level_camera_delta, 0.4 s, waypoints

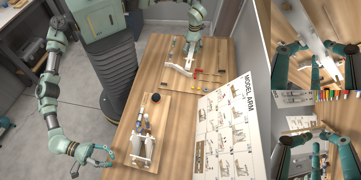R -204 708 148, 93 23 -28, -2 80 60, 20, tips 0 -18 146, 15 9 147, -16 9 147. L 247 710 781, -1 100 -1, 95 0 -33, 36, tips 0 29 147, 20 -14 145, -21 -14 146. Base. Camera 799, -11 81 58, 99 13 0

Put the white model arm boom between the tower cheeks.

R498508490501500500499t500501500i500500500m500500500 L497500491501500500485t500494498i497503499m503504499 B571435423
